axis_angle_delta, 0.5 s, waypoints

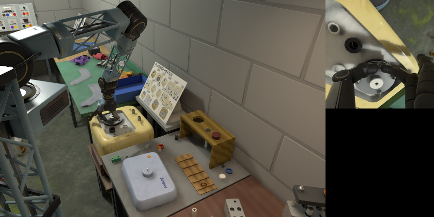R 677 -26 28, 1 14 -99, 11 98 14, 5, tips 0 -16 159, 30 105 171, 0 12 161, -30 105 171. Camera -456 -644 878, 83 19 -52, 23 -97 0

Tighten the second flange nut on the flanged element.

position: 0.1 0.0 -0.2; rotation: 0.00 0.02 -1.00 20.5; gripper: 0.0; thumb: 0.0 2.3 -1.8; index: 0.0 -0.8 0.5; middle: 0.0 -3.6 -2.9; ring: 0.0 -0.8 0.4
